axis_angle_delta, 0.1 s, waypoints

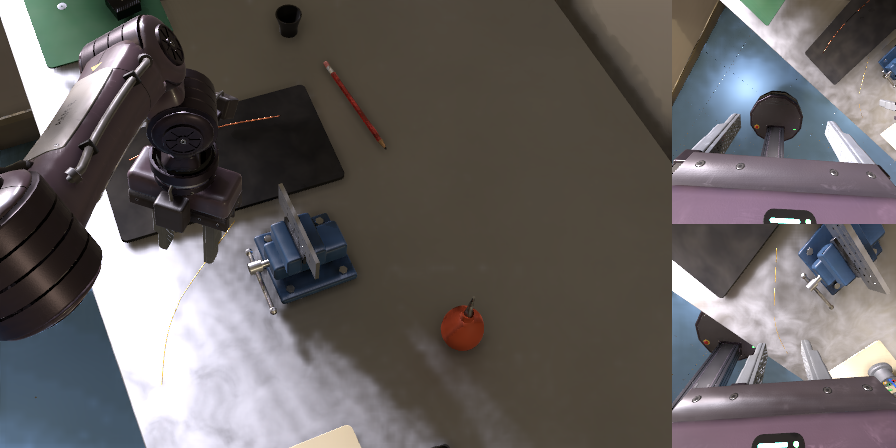R 467 -360 991, -14 -3 -99, 23 -97 0, 44. L 476 -35 1211, 0 0 -100, 0 -100 0, 110. Camera 70 -754 1948, 46 24 -86, 52 -85 4

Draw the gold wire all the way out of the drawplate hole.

done
